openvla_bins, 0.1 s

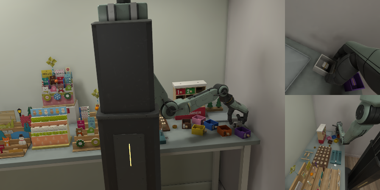R 576 163 1698, 5 89 46, 100 -5 -3, 34, tips 19 19 149, 19 92 150, 8 53 89, -13 48 80. Base. Camera 781, -5 -94 -33

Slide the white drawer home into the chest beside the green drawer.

128 128 128 128 128 128 41 128 132 128 129 123 127 128 128 126 128 128 126 128 128 128
